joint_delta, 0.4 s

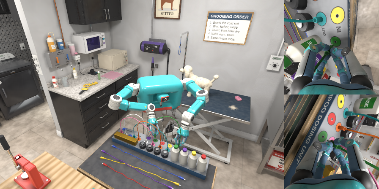R joints 88 56 -91 133 39 -80 150, 468 -167 1005, 71 1 -70, 51 -70 51, 7, tips 0 -6 122, 16 0 123, 0 14 122, -5 0 123. L joints 96 22 -87 58 -79 58 -131, 609 -16 1009, 27 -31 -91, -95 4 -30, 3, tips 0 4 121, 16 0 122, 0 -12 121, -4 0 123. Torso joints 469. Base. Camera 1434 -457 1923, -86 17 -48, 20 98 -1

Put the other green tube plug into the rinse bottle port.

R489483500476515509492493t500507496i487500494m500488495r514500492 L496479487483489502503497t500471473i460502461m502538463r539500452 B500500500
